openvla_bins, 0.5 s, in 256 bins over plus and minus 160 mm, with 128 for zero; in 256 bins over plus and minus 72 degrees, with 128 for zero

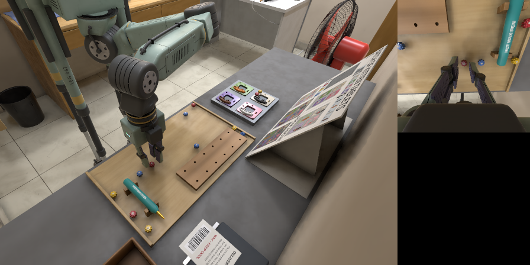R -129 67 580, -4 69 72, -70 50 -52, 24. Base. Camera 520, 3 -69 -72

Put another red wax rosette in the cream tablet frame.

128 135 135 128 129 129 50 128 128 128
